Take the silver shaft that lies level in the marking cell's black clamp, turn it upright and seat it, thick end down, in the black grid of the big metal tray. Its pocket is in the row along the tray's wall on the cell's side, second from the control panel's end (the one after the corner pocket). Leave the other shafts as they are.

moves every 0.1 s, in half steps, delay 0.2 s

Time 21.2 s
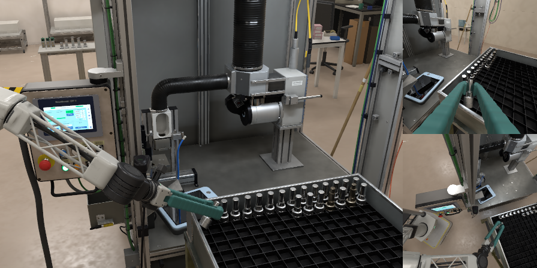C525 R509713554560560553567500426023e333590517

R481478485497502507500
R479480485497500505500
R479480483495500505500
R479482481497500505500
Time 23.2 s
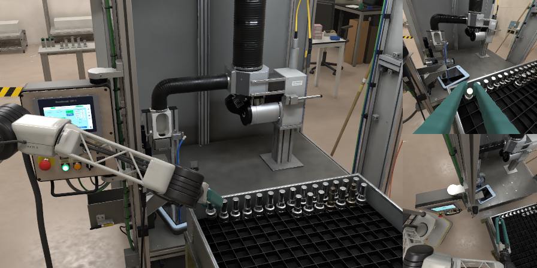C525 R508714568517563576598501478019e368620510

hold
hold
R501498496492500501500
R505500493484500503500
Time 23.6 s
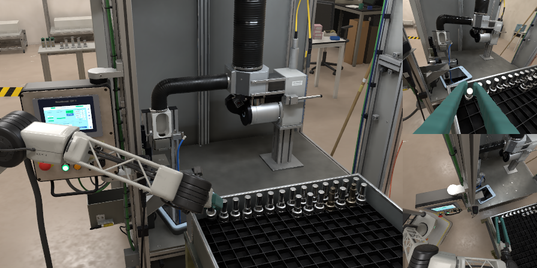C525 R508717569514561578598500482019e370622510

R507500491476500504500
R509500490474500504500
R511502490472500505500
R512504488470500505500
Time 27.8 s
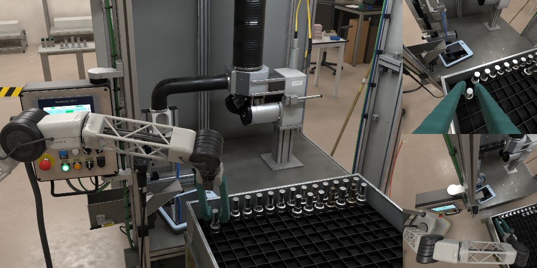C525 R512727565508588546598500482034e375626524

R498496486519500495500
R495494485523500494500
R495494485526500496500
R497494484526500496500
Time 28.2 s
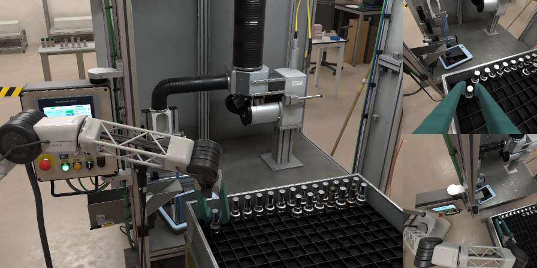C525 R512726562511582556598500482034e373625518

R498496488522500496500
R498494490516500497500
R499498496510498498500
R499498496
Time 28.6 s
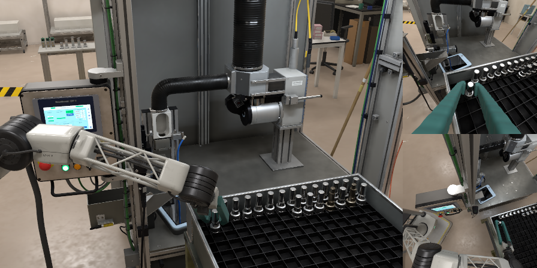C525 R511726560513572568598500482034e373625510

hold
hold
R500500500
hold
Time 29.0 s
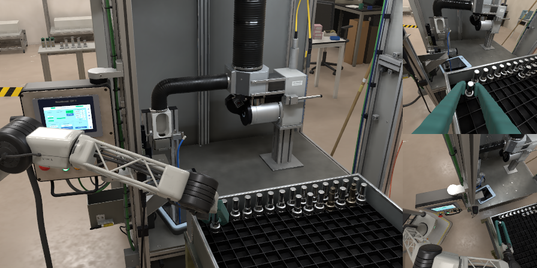C525 R511725560513571569598500482034e374626509

R500500500500500500466
hold
hold
hold
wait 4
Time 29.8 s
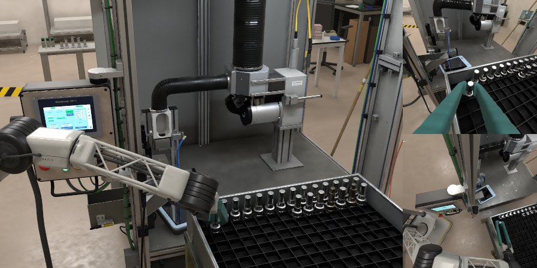C525 R511726560513571569598500482023e374626509

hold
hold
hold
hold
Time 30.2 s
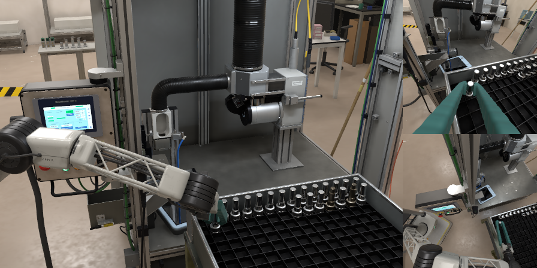C525 R511726560513571569598500483022e374626509

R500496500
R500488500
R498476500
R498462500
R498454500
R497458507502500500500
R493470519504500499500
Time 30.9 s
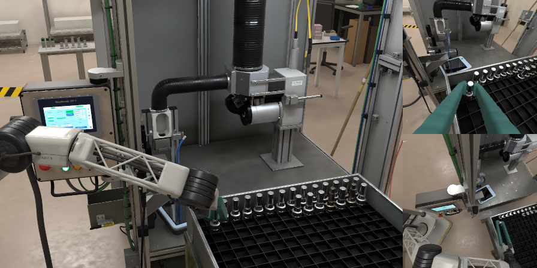C525 R511720560513571569598500482024e372625509

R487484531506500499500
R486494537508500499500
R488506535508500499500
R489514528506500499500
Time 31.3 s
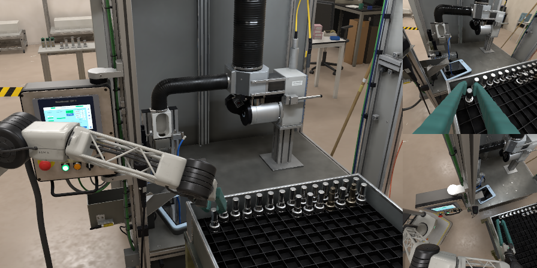C525 R509715565513569571598499482024e370621511

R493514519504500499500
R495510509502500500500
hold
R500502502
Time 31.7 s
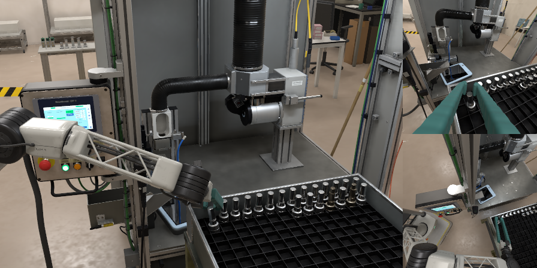C525 R508717570514566574598499482022e369620512

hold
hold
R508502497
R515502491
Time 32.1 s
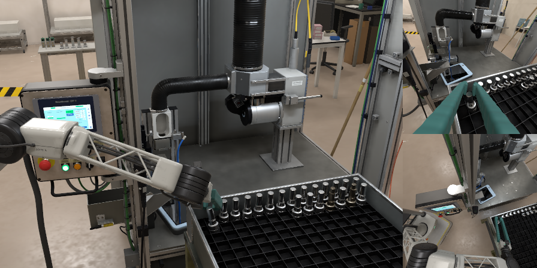C525 R507717570514566574598500482019e369620512

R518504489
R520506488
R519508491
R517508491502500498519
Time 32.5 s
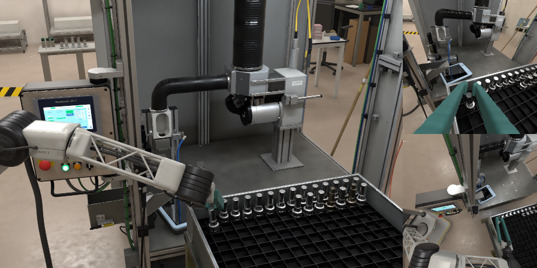C525 R510717568513566574598500482017e372624511

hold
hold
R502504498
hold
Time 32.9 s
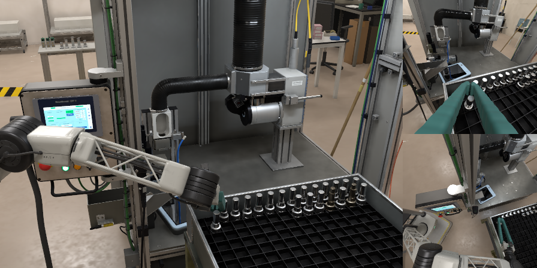C525 R513718567513566574599500483000e374626510

hold
hold
hold
R499506496
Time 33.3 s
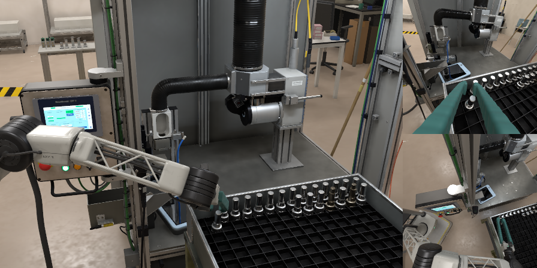C525 R513718567514566574598499482032e373626510

R498514488498500500500
R496522478496500501500
R496530474494500503500
R494532475
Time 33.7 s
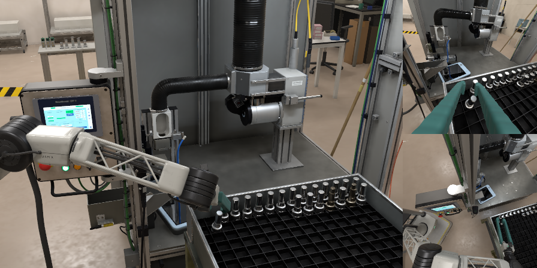C525 R512719566514567573598499483036e373625510

R497522482498502502500
R497510484496502501500
R499506492
hold
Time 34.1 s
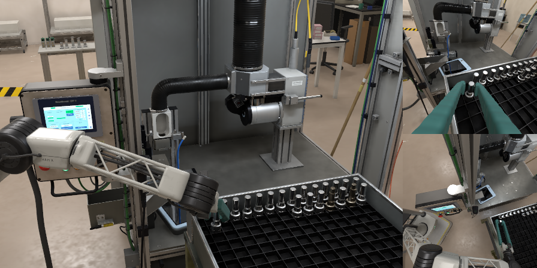C525 R512724561513569572598500482036e374626509

R500500500
hold
hold
hold
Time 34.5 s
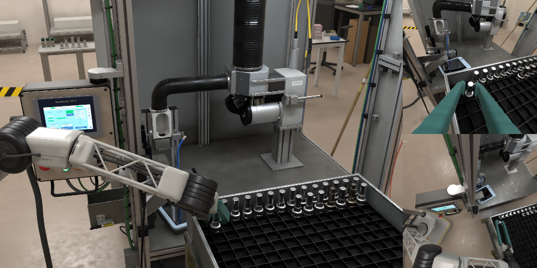C525 R512725560513570570598500482036e373626509

R500500502
R501500504500500500464
hold
hold
hold
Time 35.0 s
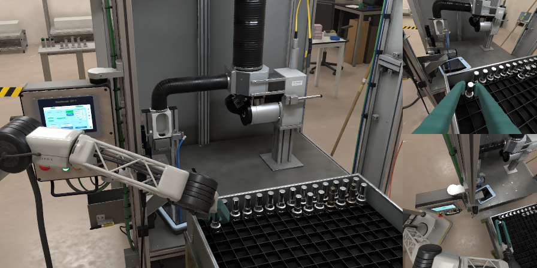C525 R512725561513570570598500482036e373626509

hold
hold
hold
hold
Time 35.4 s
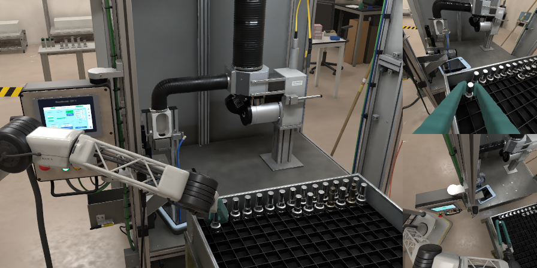C525 R512725561513570570598500482023e373626509

hold
hold
R500496500
R500492500
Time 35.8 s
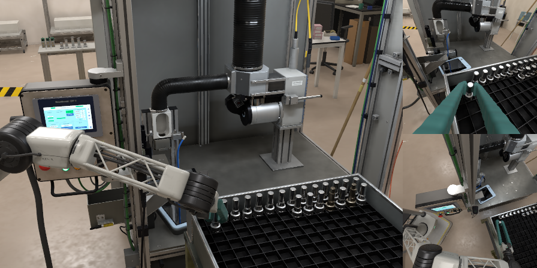C525 R512725561513570570598500482022e374626509

R500486500
R500476498
R498470498
R498464498
R500466500
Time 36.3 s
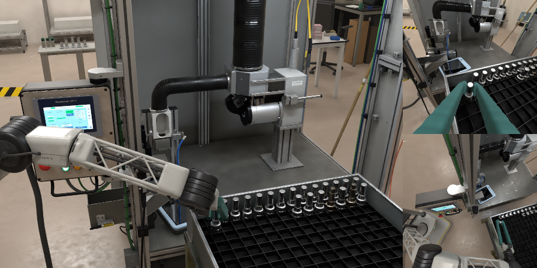C525 R512721561513570570598500482022e373625509

R500474498
R500486500
hold
hold
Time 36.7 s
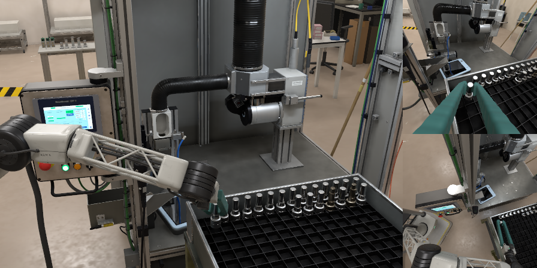C525 R512716561513570570598500482022e372625509

hold
R495496505502500500500
R492494513506500499500
R488494522508500499500
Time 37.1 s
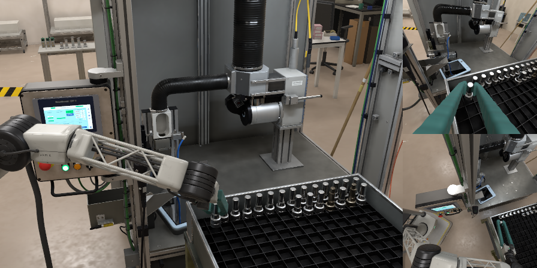C525 R512716561513570570598500482022e372625509

R486498527508498499500
R485500529506498499500
R486502527506500499500
R489500518506500499500
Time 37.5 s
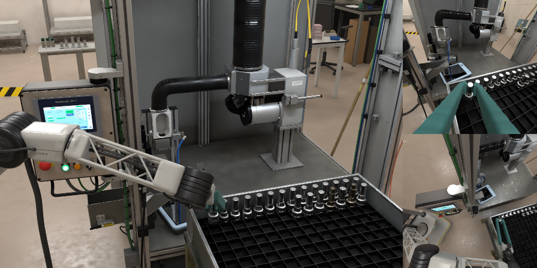C525 R509717567514565575598500482022e370622510

R493504509
hold
hold
hold
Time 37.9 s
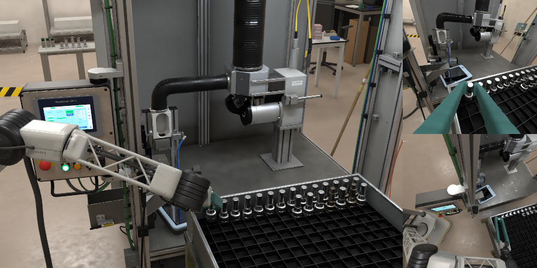C525 R507718570514563576598500482022e369621511

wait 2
R500500500
R500506500
R500508500
R500508500
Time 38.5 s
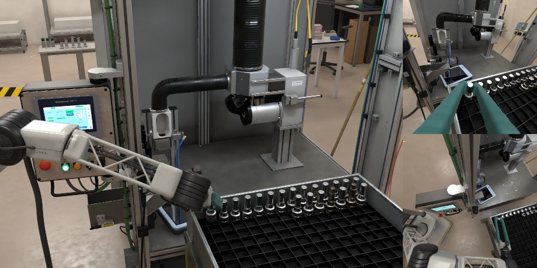C525 R508718570514563576598500482022e370621511

R500508498
R500508498
R498508498
R498508500
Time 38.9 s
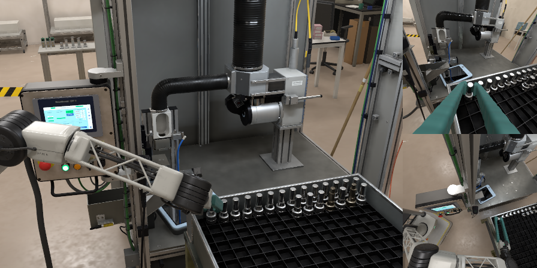C525 R508721570514563576598500482022e370622511

R500508500
R500508498
R500506498
R500504498
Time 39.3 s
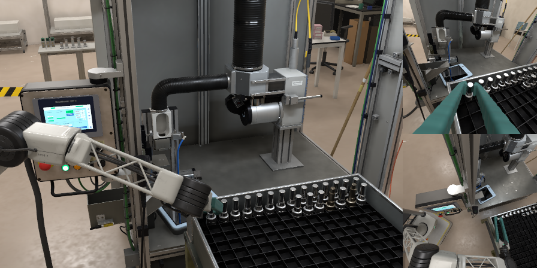C525 R508723570514563576598500482022e371622511

R500504498
R498502498
R498504498
R500498500
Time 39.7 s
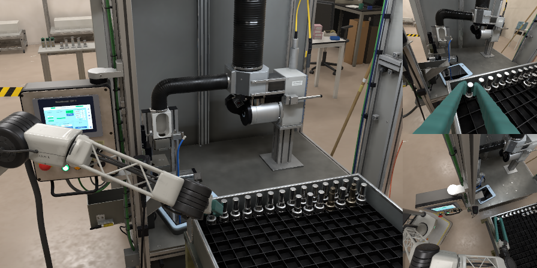C525 R508724570514563576598500482022e371623510

hold
hold
hold
hold
